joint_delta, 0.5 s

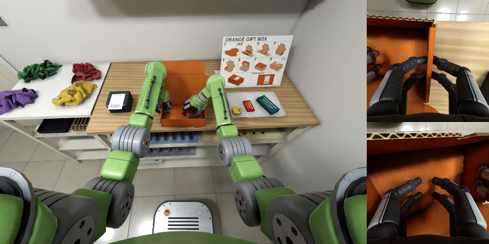R joints -6 21 34 48 68 -119 -34, 613 -26 907, 4 47 -88, 8 88 47, 19, tips 18 -19 148, 18 16 146, -18 16 147, -18 -20 148. L joints -9 21 53 30 48 -131 -31, 610 117 937, -1 0 -100, -4 100 0, 3, tips 19 12 143, 18 -7 141, -18 -8 141, -18 11 142. Torso joints 734. Base. Head 0 56. Camera 104 0 1569, 56 0 -83, 0 -100 0

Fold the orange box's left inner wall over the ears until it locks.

R503667374386445599409502t499499500i500500500m500500500r500503498 L509678331438442592437497t500480488i500526484m500529482r500467478 B500500500
